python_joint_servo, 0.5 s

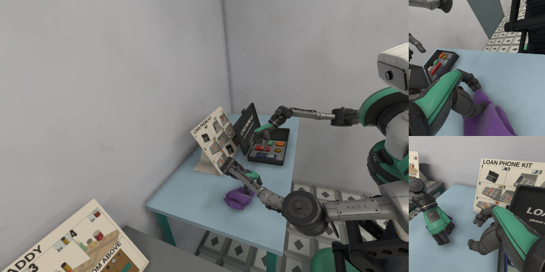R joints 39 58 -27 116 68 -59 50, 526 -166 159, 0 57 -82, 100 0 0, 40, tips 15 19 124, 24 74 125, 7 74 125, -10 40 66, -22 39 60. L joints 72 11 -65 53 97 -87 -87, 523 -8 16, -2 -2 -100, 54 84 -3, 36, tips 15 -21 124, 24 -72 125, 6 -73 125, -10 -40 66, -21 -39 60. Torso joints 230. Base. Camera 346 658 669, 45 -77 -44, -89 -44 -15
right.servo_j([0.680, 1.018, -0.473, 2.021, 1.184, -1.028, 0.873])
right.gripper.move(0.040)
right.move_thumb(0.015, 0.019, 0.124)
right.move_index(0.024, 0.074, 0.125)
right.move_middle(0.007, 0.074, 0.125)
right.move_ring(-0.010, 0.040, 0.066)
right.move_little(-0.022, 0.039, 0.060)
left.servo_j([1.256, 0.192, -1.139, 0.922, 1.692, -1.514, -1.523])
left.gripper.move(0.036)
left.move_thumb(0.015, -0.021, 0.124)
left.move_index(0.024, -0.072, 0.125)
left.move_middle(0.006, -0.073, 0.125)
left.move_ring(-0.010, -0.040, 0.066)
left.move_little(-0.021, -0.039, 0.060)
torso.move(0.230)
base.move(0.000, 0.000, 0.000)

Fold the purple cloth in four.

right.servo_j([0.681, 1.018, -0.473, 2.022, 1.185, -1.028, 0.873])
right.move_little(-0.021, 0.039, 0.060)
left.servo_j([1.253, 0.194, -1.136, 0.925, 1.695, -1.516, -1.524])
left.gripper.move(0.024)
left.move_thumb(0.015, -0.027, 0.124)
left.move_index(0.024, -0.065, 0.125)
left.move_middle(0.006, -0.064, 0.125)
left.move_ring(-0.010, -0.040, 0.065)
base.move(0.000, 0.000, -0.001)
